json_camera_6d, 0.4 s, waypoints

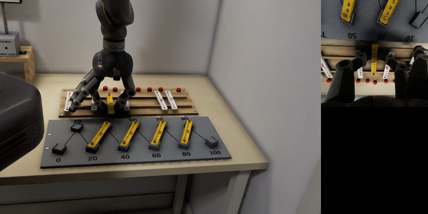R -149 -10 967, -12 86 50, -98 -1 -22, 19, tips 0 -22 176, 30 111 168, 0 21 178, -30 110 168. Camera 520, 10 -86 -50
{"arm": {"position": [-0.149, -0.010, 0.967], "rotation": [0.187, 0.516, -0.836, -0.975, -0.005, -0.222], "gripper": 0.019, "thumb": [0.000, -0.022, 0.176], "index": [0.030, 0.111, 0.168], "middle": [0.000, 0.021, 0.178], "ring": [-0.030, 0.110, 0.168]}}

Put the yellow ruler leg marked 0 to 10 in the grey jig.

{"arm": {"position": [-0.151, -0.022, 0.966], "rotation": [0.187, 0.516, -0.836, -0.975, -0.005, -0.222], "gripper": 0.024, "thumb": [0.000, -0.025, 0.176], "index": [0.030, 0.123, 0.159], "middle": [0.000, 0.023, 0.178], "ring": [-0.030, 0.121, 0.161]}}
